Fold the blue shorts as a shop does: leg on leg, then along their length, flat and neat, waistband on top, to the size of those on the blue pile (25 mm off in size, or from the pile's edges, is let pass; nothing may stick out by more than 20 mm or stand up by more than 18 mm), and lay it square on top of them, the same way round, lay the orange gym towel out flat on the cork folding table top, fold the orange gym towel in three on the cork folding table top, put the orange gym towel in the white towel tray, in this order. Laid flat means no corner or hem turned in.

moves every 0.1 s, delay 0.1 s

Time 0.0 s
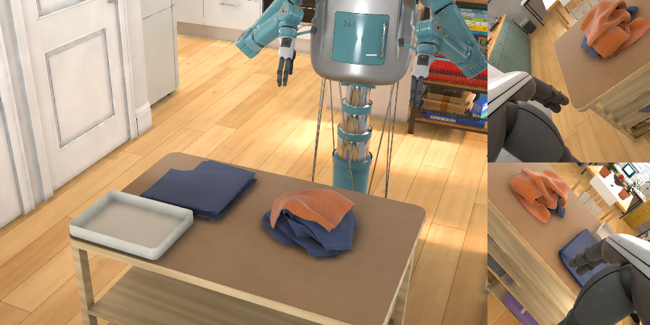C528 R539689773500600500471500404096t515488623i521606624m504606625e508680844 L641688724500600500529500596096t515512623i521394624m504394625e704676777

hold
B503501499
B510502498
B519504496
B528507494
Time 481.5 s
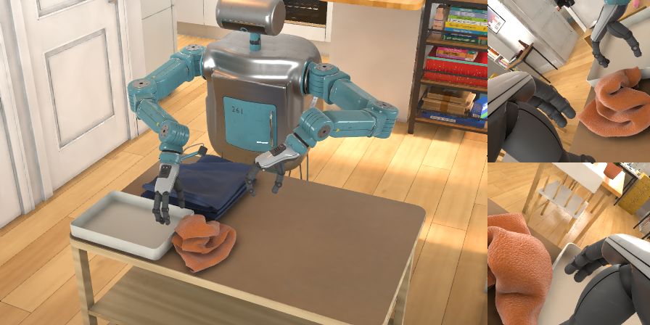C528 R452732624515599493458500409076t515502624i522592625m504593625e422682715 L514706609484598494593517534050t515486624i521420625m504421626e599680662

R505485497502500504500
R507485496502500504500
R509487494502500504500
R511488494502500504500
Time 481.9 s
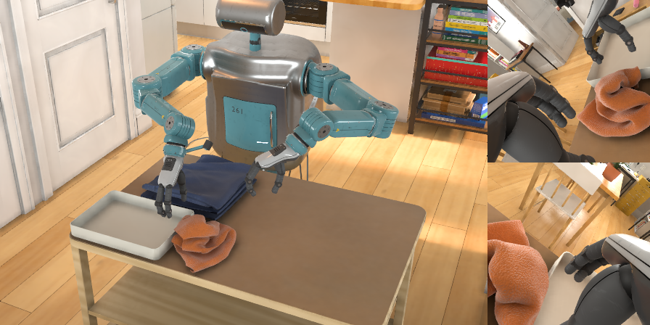C528 R454726622509600496458500409076t515502624i522592625m504593625e427678712 L514706609484598494593517534050t515486624i521420625m504421626e599680662

R513492493502500504500
R514496492501500504500
R514500492501500504500
R514502493501500504500
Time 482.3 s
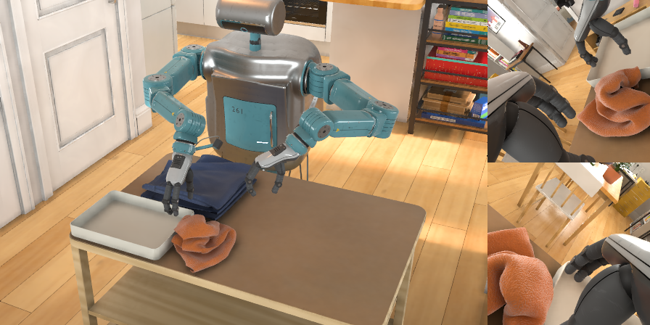C528 R460724619503600499458500409076t515502624i522592625m504593625e437676708 L514706609484598494593517534050t515486624i521420625m504421626e599680662

R512502494501500503500
R510503495
R508503496500500501500
R505503497500500501500
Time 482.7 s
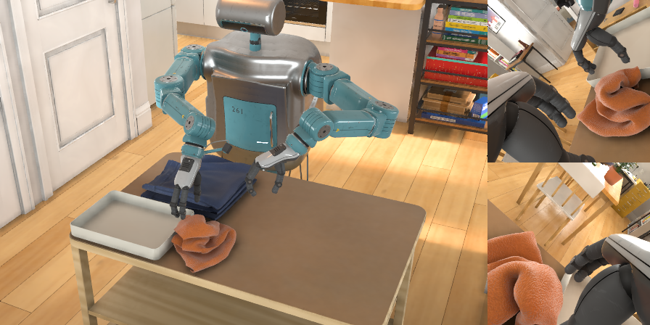C528 R464725617501600500457500409076t515502624i522592625m504593625e443677707 L514706609484598494593517534050t515486624i521420625m504421626e599680662

hold
R501501500
hold
R500500500
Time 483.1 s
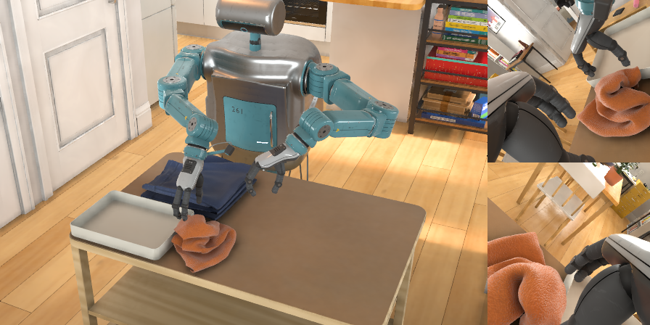C528 R465726616500600500458500409076t515502624i522592625m504593625e446677707 L514706609484598494593517534050t515486624i521420625m504421626e599680662

hold
R500502500
R500506500
R500510500
R501513499
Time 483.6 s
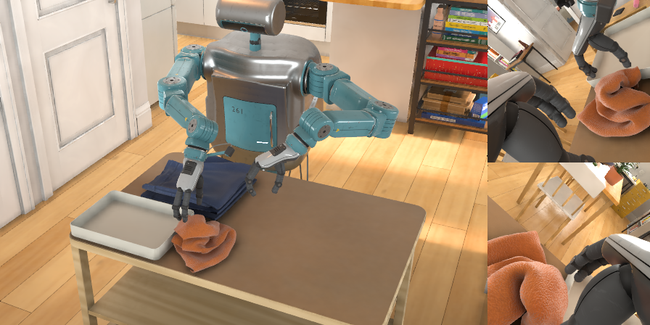C528 R465728616500600500457500409076t515502624i522592625m504593625e446678707 L514706609484598494593517534050t515486624i521420625m504421626e599680662

R501517500e503505499
R501519500
R501517500
R501515500
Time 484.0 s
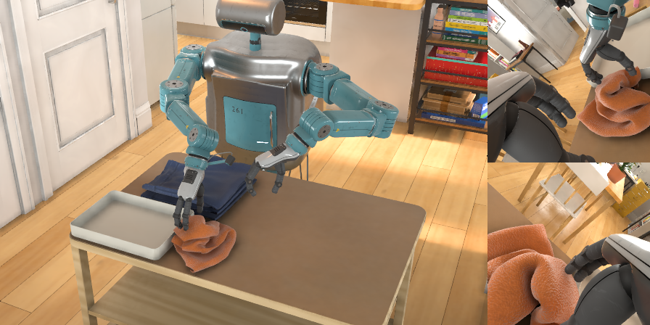C528 R465734616500600500458500409076t515502624i522592625m504593625e447680706 L514706609484598494593517534050t515486624i521420625m504421626e599680662

R500511500
R499508500
hold
R500502500
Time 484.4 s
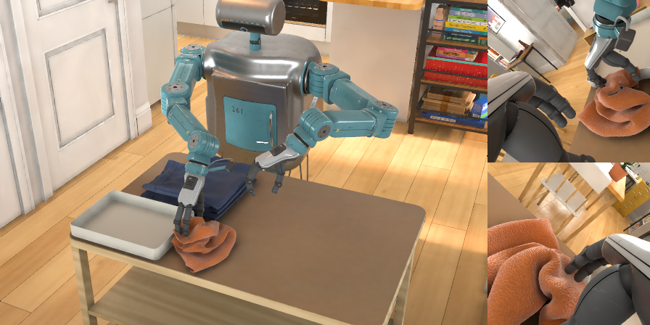C528 R465739616500600500457500410076t515502624i522592625m504593625e448683707 L514706609484598494593517534050t515486624i521420625m504421626e599680662

Ri499500500
hold
Rt500504500i500497500m500497500
Rt500506500i500495500m500495500
Rt500506500i500495500m500495500
Rt500506500i500495500m500495500
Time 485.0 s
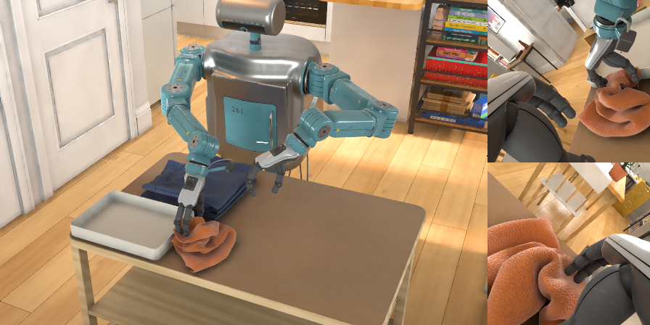C528 R465739616500600500458500409068t515506624i521589625m504589625e448683707 L514706609484598494593517534050t515486624i521420625m504421626e599680662

Rt500505500i500495500m500495500
Rt500505500i500495500m500495500
Rt500505500i500495500m500495500
Rt500504500i500495500m500495500
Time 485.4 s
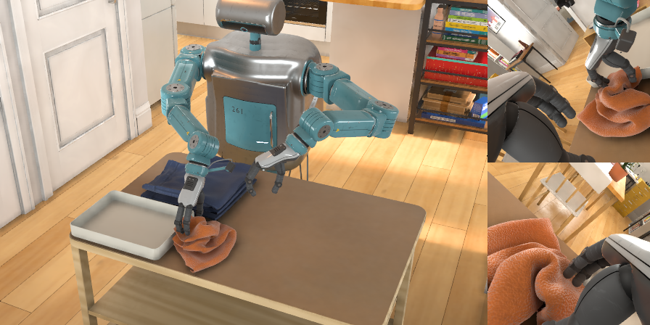C528 R465739616500600500457500409057t515512624i521584625m504583625e448683707 L514706609484598494593517534050t515486624i521420625m504421626e599680662

Rt500504500i500495500m500495500
Rt500504500i500495500m500495500
Rt500504500i500495500m500496500
Rt500504500i500495500m500496500
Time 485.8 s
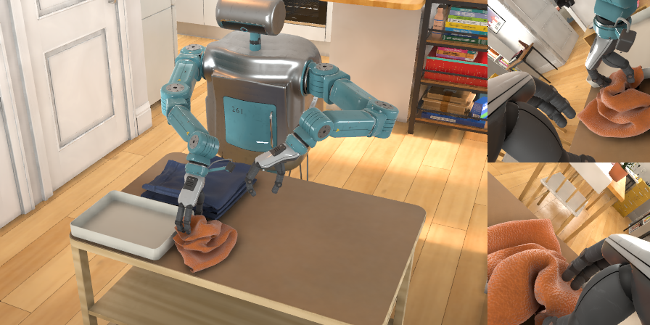C528 R465739616500600500457500409045t515517624i521578625m504577625e448683707 L514706609484598494593517534050t515486624i521420625m504421626e599680662

Ri500495500m500496500
Rt500503500i500495500m500496500
Rt500503500i500495500m500496500
Rt500504500i500495500m500496500
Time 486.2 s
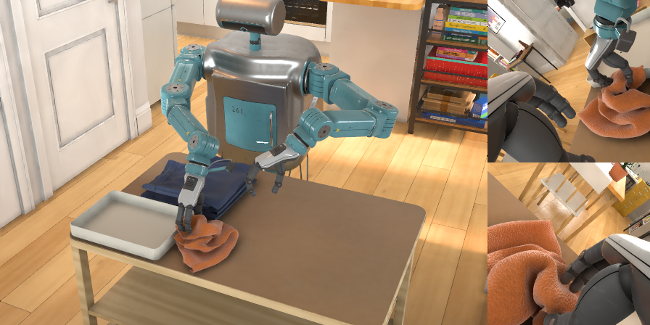C528 R465739616500600500457500409038t515520624i521573625m504573625e448683707 L514706609484598494593517534050t515486624i521420625m504421626e599680662

Rt500504500i500495500m500496500
Rt500504500i500495500m500496500
Rt500504500i500494500m500496500
Rt500504500i500494500m500496500
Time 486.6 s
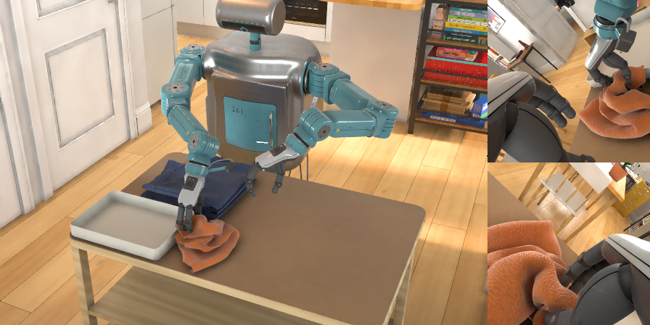C528 R465739616500600500457500409028t515524624i521567626m504567625e448683707 L514706609484598494593517534050t515486624i521420625m504421626e599680662

Rt500504500i500494500m500495500
Rt500504500i500493499m500495500
Rt500505500i500493499m500495500
Rt500505500i500493500m500495500
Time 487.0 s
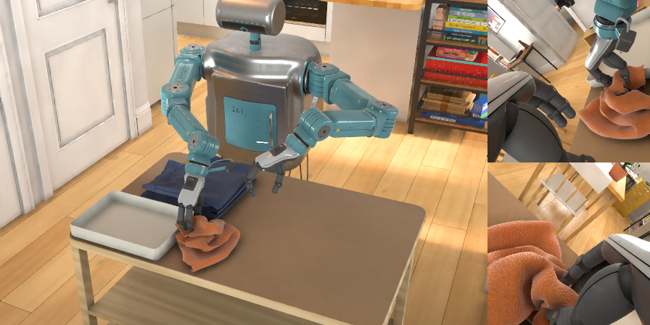C528 R465739616500600500457500409019t515528625i521562626m504562625e448683707 L514706609484598494593517534050t515486624i521420625m504421626e599680662

Rt500505500m500495500
Rt500506500i500493500m500495500
Rt500507500i500491499m500494500
Rt500508499i500490498m500494499
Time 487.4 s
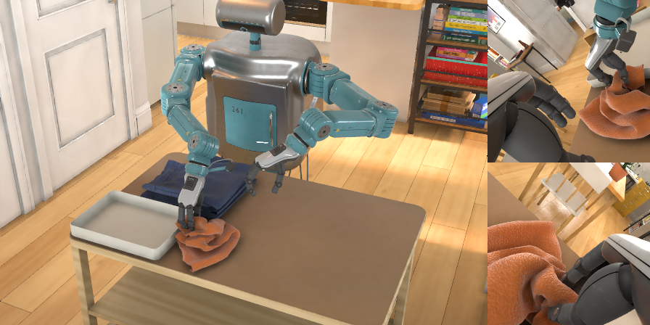C528 R465739616500600500457500409011t515530626i521557627m504556626e448683707 L514706609484598494593517534050t515486624i521420625m504421626e599680662

Rt500504499i500494498m500494499
Rm500494499
Rm500494500
Rt500507499m500496500
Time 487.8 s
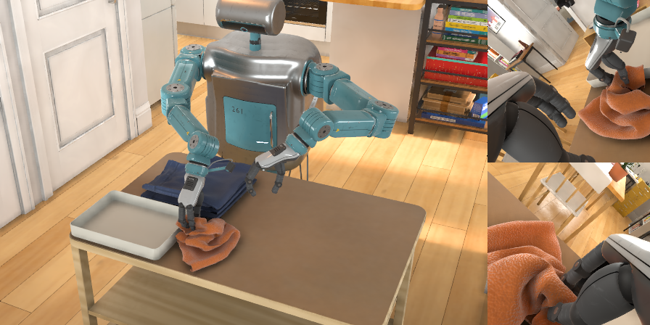C528 R465739616500600500457500409009t515529626i522555627m504551626e448683707 L514706609484598494593517534050t515486624i521420625m504421626e599680662

Rt501512497i499492497m501498498
Rt501518495i499488496m501497497
Rt502521494i498486496m501495497
Rm500494497
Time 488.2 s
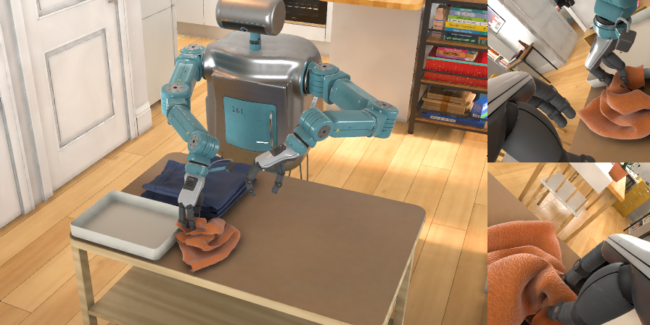C528 R465739616500600500457500409007t515531625i522554627m504552626e448683707 L514706609484598494593517534050t515486624i521420625m504421626e599680662

hold
Ri499487495
Ri499487495m501494497
Rt502520494
hold
R500499500
R501495500 L501500500499501500500
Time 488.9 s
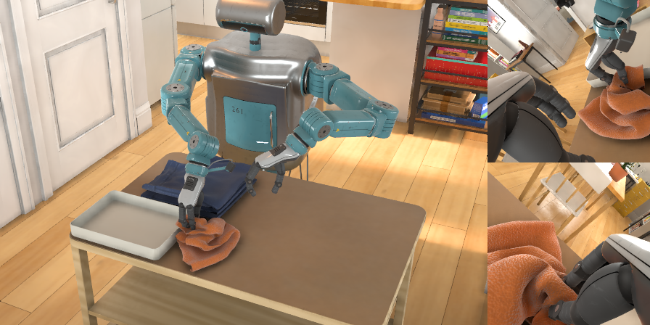C528 R465739616500600500457500409006t515532625i521554627m504551626e448683707 L514706609484598494593517534050t515486624i521420625m504421626e599680662

R501490500 L502500501499503501500
R501484500 L503499502500504502500
R502478500 L504499503500505503500
R502471500 L504498504499507504500
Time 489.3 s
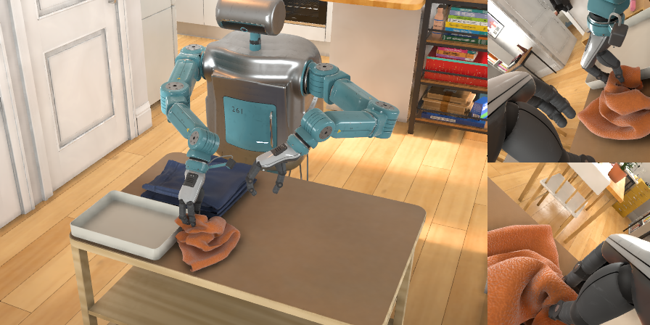C528 R466735616500600500458500409006t515532625i521554627m504551626e448681706 L515706609482598494593519530050t515486624i521420625m504421626e599680662

R503467501 L505498505499509504500
R503465501500499500500 L506498506499509504500
R503465502499497501500 L506498506499509505500
R502465503498495501500e489480503 L506497506499509505500
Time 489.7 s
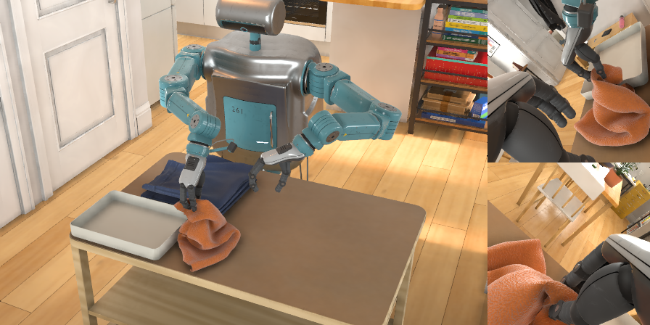C528 R467720617500600499459499409006t515532625i521554627m504551626e446673707 L517705612475597495595526517050t515486624i521420625m504421626e602682664

R502465504497493501500e485480504 L506497506500508505500e505501503
R502465504496492501500e484481506 L506497507500508505500
R503465505496491501500 L506496507500508506500
R503465506496492501500 L506497508500508506500
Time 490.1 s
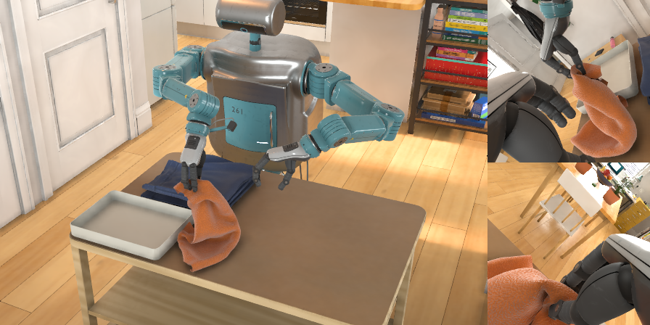C528 R468707618498600495467495406006t515532625i521554627m504552626e442667708 L519704614468595498594532507050t515486624i521420625m504421626e604683665

R502466507496492501500 L505497507500508505500
R502471507497493501500 L505497507500507504500
R502476506497494501500 L504496506500506504500
R502482504498496501500 L503498505500504503500
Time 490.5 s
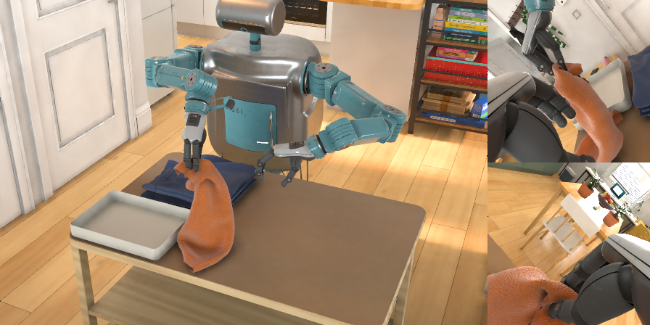C528 R469692621497599489479488403005t516533625i521555627m504551626e435660711 L521702618460592502591540495050t515486624i521420625m504421626e606685666

R501486503499497500500 L502499503500503502500
L501499502
R500498500
hold
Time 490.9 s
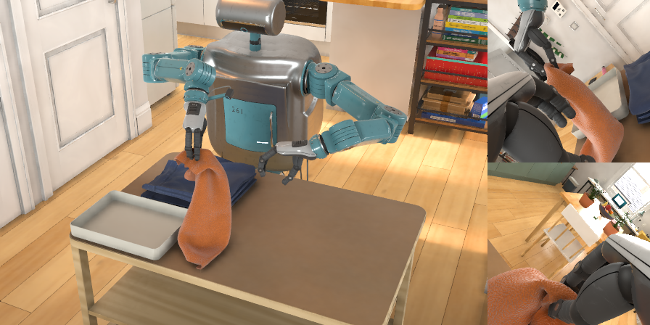C528 R469687622498599487482487402005t516533625i521555627m504551626e435658712 L522701619457590503590543492050t515486624i521420625m504421626e606685666

hold
R500500500499500500500
hold
hold
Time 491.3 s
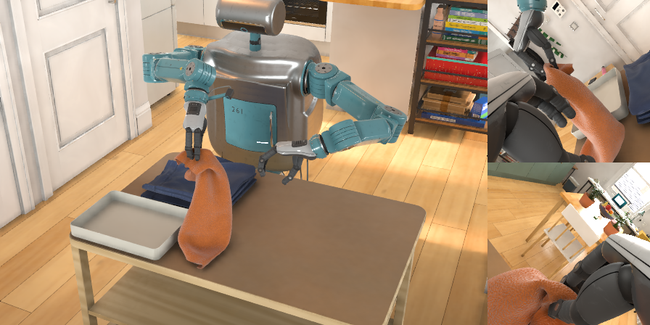C528 R469687622498599487482486403005t516533625i521555627m504551626e435658712 L522701619458591503590542492050t515486624i521420625m504421626e606685666

hold
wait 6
B499504500
B496513500
B493524500
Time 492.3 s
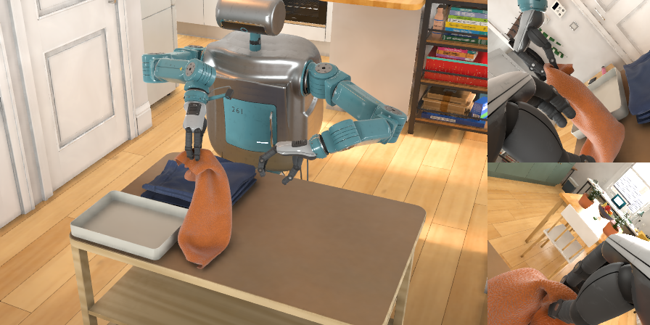C528 R470687621498599486482486403005t516533625i521555627m504551626e437658711 L523701619458591503590542492050t515486624i521420625m504421626e608685666

B490534499
B487544499
B485551499
B483556499
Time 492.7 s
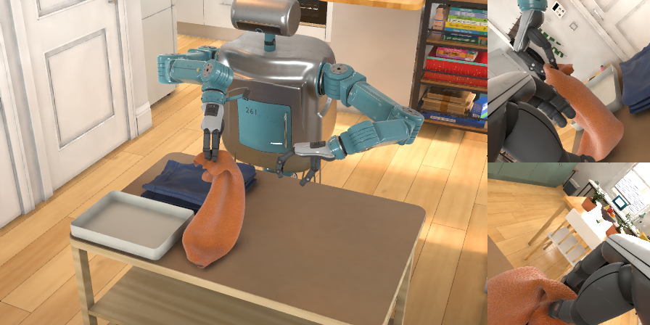C528 R484687619498599486482486403005t516533625i521555627m504551626e449658709 L536701617458591503590542492050t515486624i521420625m504421626e621685664

B482560499
B482562499
B482561499
R500500500 B483557499
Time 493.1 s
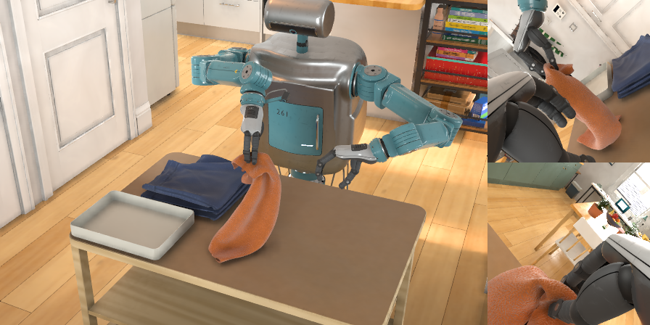C528 R511687616498599486482486403005t516533625i521555627m504551626e476658706 L564701613458591503590542491050t515486624i521420625m504421626e648685660

B484552499
B486546499
B489538499
B492528500
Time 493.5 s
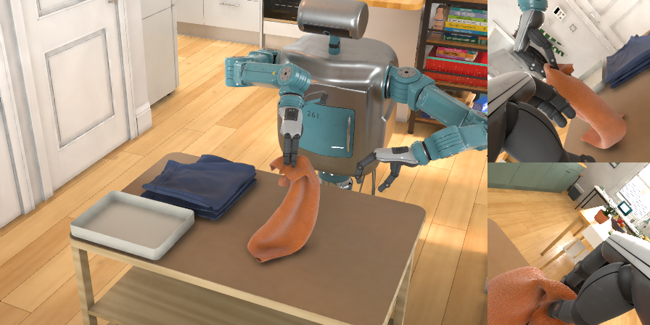C528 R537687612497599486481486403005t516533625i521555627m504551626e505658702 L590701609458590504590543491050t515486624i521420625m504421626e676685655

B495518500
hold
hold
hold
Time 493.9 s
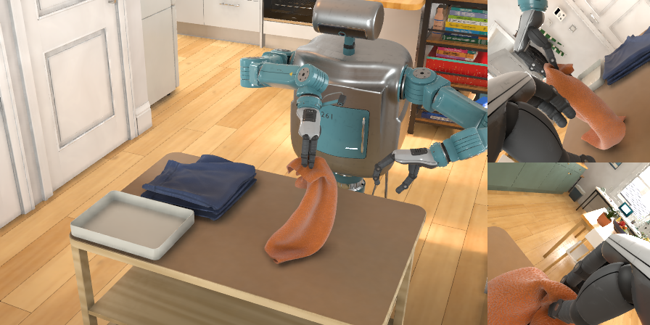C528 R544687611497599486481486403005t516533625i521555627m504551626e509658701 L597702607457590504590543491050t515486624i521420625m504421626e680685654

L500500500
hold
hold
hold
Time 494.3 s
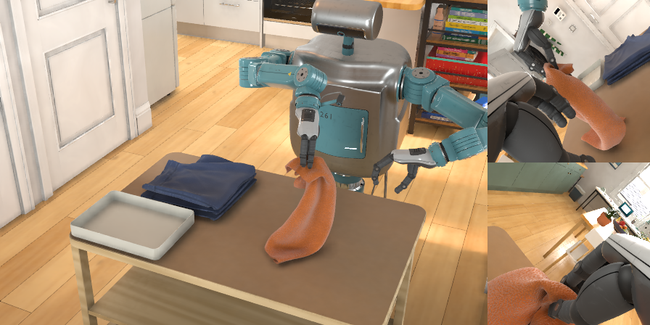C528 R543687611497599486481486403005t516533625i521555627m504551626e509658701 L596702608458591504590542491050t515486624i521420625m504421626e680685654

hold
hold
hold
hold
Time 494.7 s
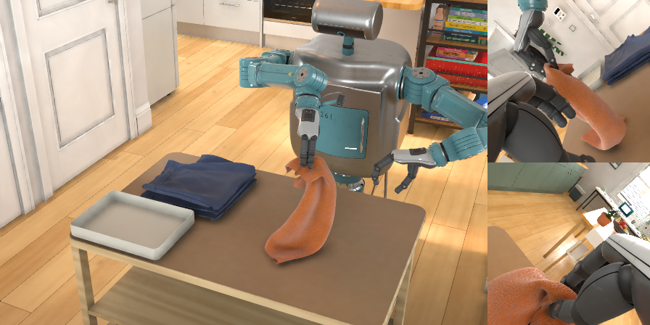C528 R543687611497599486481486403005t516533625i521555627m504551626e509658701 L596702608458591504590542491050t515486624i521420625m504421626e680685654

hold
hold
R500499500 L500499500
R500495501e501501500 L500496501e498501500
R501489501e504501500 L500490501e495501501
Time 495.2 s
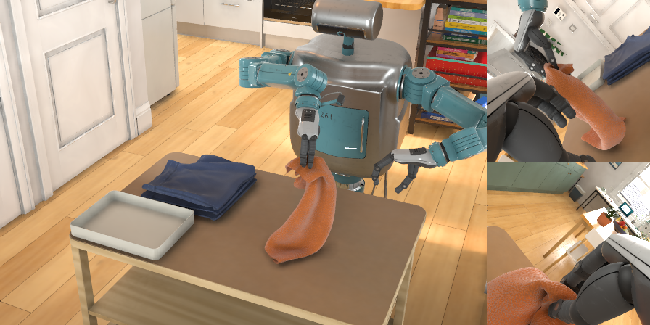C528 R543687611497599486481486403005t516533625i521555627m504551626e509658701 L596701608458591504590542491050t515486624i521420625m504421626e680685654

R501484501e507497501 L500484501e493497502
R500479501499500500500e509491502 L500479501e492491502
R500474501e510487503 L500475501499500500500e491487502
R500472500e512483503 L500472500e490485502
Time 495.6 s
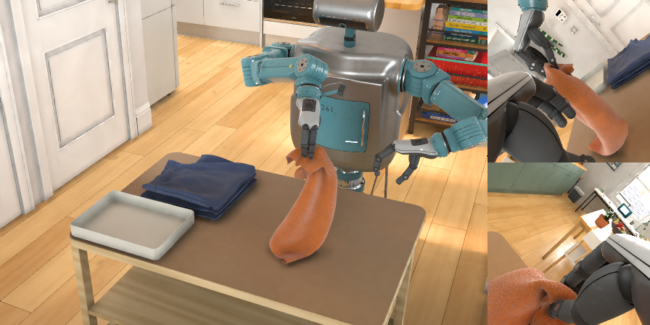C528 R544677611498599486481485403005t516533625i521555627m504551626e513655702 L596692608457590503590543491050t515486624i521420625m504421626e677682655

R501476500e512483503 L500475500e491484502
R500479500e510483504 L500479500e493483503
R500478500e510481504 L500479500e493482503
R500478500e510481504 L500478500e493482503
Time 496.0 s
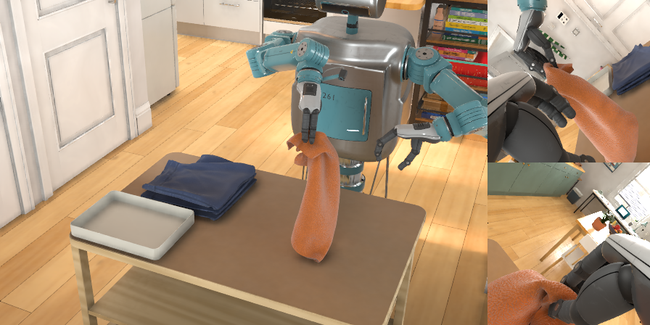C528 R544668611498599486481486403005t516533625i521555627m504551626e517649703 L596683608457590503590543491050t515486624i521420625m504421626e674677656

R500479500e510481504 L500479500e493482503
R500479500e510481504 L500479499e493481503
R500478500e511480504 L500478500e493480503
R500477500e511478504 L500478500e493480503
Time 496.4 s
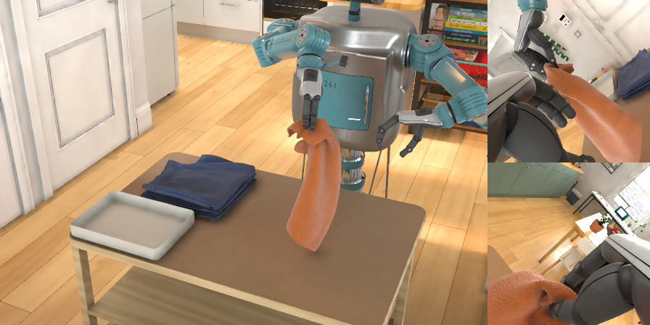C528 R544657611498599486481486403005t516533625i521555627m504551626e522639705 L596672608457590503590543491050t515486624i521420625m504421626e670667657

R500478499e511478504 L500478500e493480503
R500480499e510479504 L500480500e493480503
R500479500e511478504 L500479500e493479502
R500477500e512476504 L500477500e492478502
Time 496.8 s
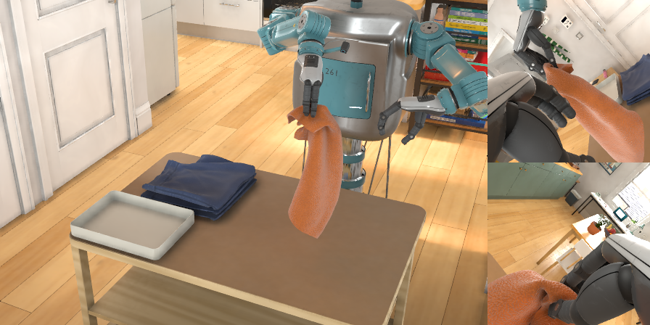C528 R544648611498599486481486403005t516533625i521555627m504551626e527629706 L596663608457590503590543491050t515486624i521420625m504421626e667658659

R499477500e513475504 L499477500e491479502
R500481499e512477503 L499481499501500500500e491480502
R500486499e510481503 L499485499e492483503
R500491499500500500500e508488502 L500491499e493490502
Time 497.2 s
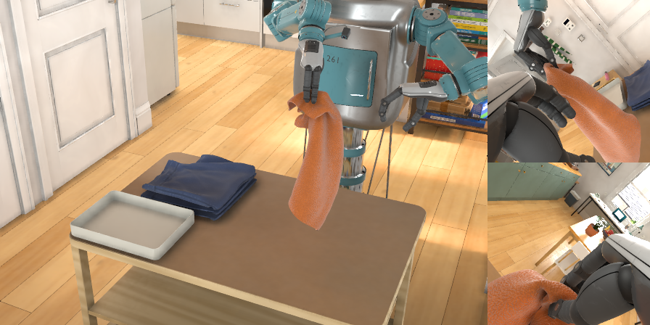C528 R544641611498599486481486403005t516533625i521555627m504551626e531622708 L596656608457590504590543491050t515486624i521420625m504421626e664651659

Re505496500 Le495497501
R500500500
hold
hold
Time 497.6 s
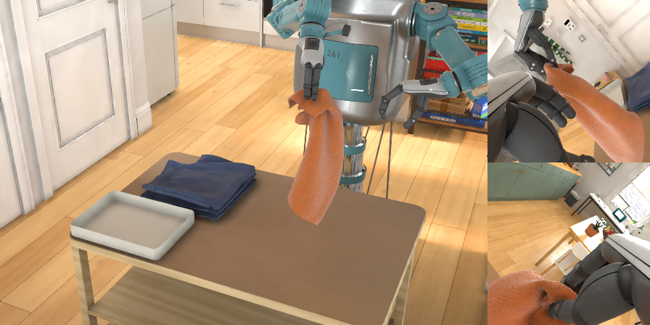C528 R543640611498599486481486403005t516533625i521555627m504551626e532620708 L596654607457590504590543491050t515486624i521420625m504421626e662649660

hold
hold
hold
hold
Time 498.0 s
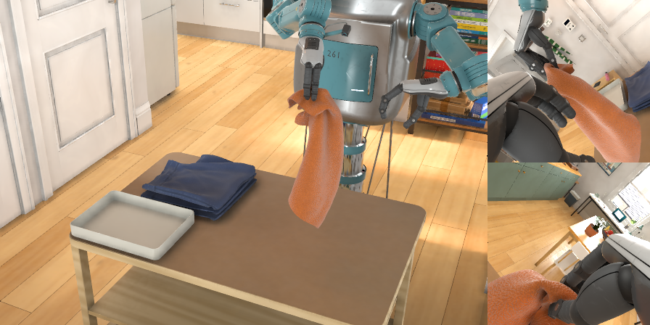C528 R543640611498599486481486403005t516533625i521555627m504551626e532619708 L596654608457590504590543491050t515486624i521420625m504421626e662649660

hold
hold
hold
hold
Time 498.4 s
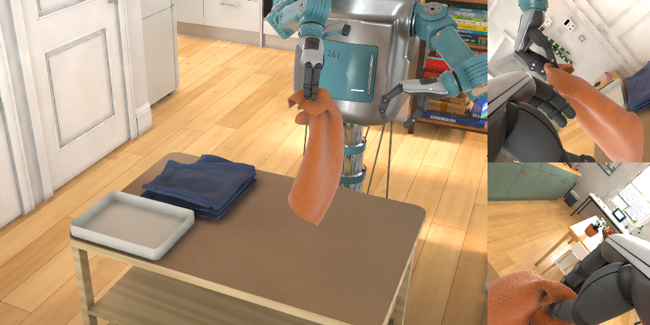C528 R543640611498599486481486403005t516533625i521555627m504551626e532619708 L596654608457590504590543491050t515486624i521420625m504421626e662649660

hold
hold
hold
hold
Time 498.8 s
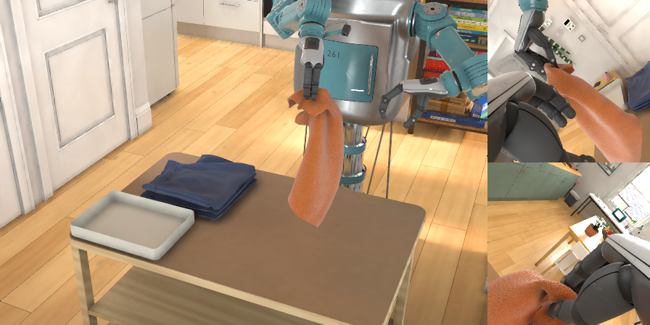C528 R543639611498599486481486403005t516533625i521555627m504551626e532619708 L596654607457590504590543491050t515486624i521420625m504421626e662649660

hold
hold
hold
hold
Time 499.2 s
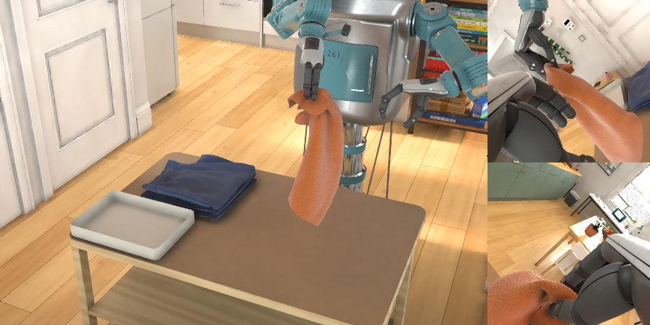C528 R543639611498599486481486403005t516533625i521555627m504551626e532619708 L596654607457590504590543491050t515486624i521420625m504421626e662649660

hold
hold
hold
hold
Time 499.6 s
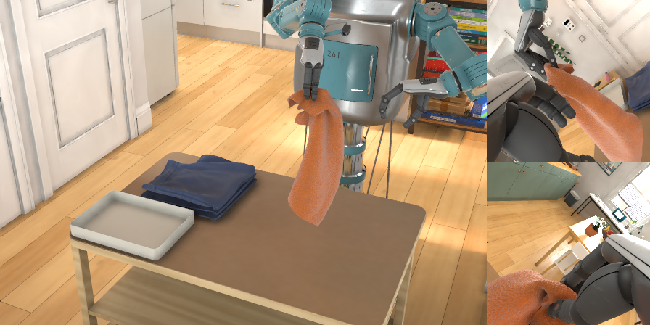C528 R543639611498599486481486403005t516533625i521555627m504551626e532619708 L596654607457590504590543491050t515486624i521420625m504421626e662649660

hold
hold
hold
hold
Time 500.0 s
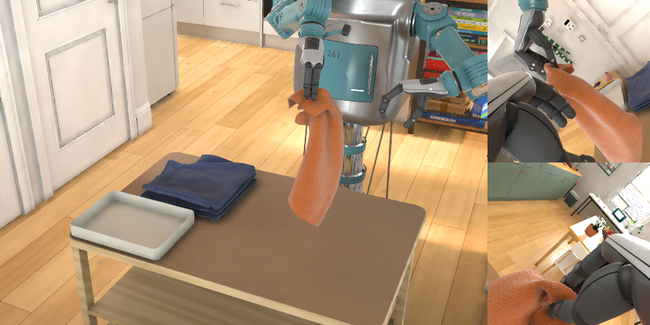C528 R543639611498599486481486403005t516533625i521555627m504551626e532619708 L596654607457590504590543491050t515486624i521420625m504421626e662649660

hold
hold
hold
hold
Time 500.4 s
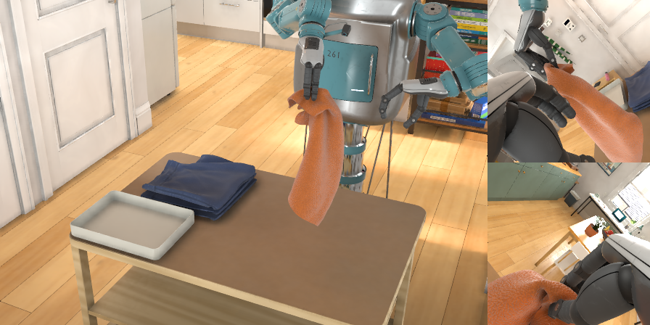C528 R543639611498599486481486403005t516533625i521555627m504551626e532619708 L596654607457590504590543491050t515486624i521420625m504421626e662649660

hold
hold
hold
hold
hold
